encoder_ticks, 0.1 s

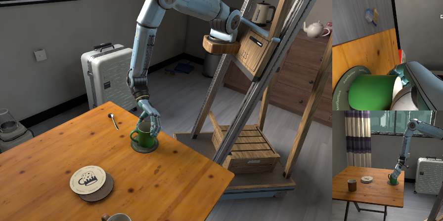R joints -34 66 -8 106 -86 -58 -43, 620 320 704, 31 54 -78, -87 50 0, 70, tips 14 3 125, 21 89 125, 3 88 125, -13 84 121, -28 85 109. Torso joints 647. Camera 649 1048 1338, -12 -81 -58, -99 11 6
1667,2804,1954,3258,1072,1385,1560,70,14,3,125,21,89,125,3,88,125,-13,84,121,-28,85,109,647

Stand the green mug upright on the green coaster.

1666,2805,1954,3259,1075,1388,1557,70,14,2,125,21,90,125,3,89,125,-13,85,121,-28,86,109,647
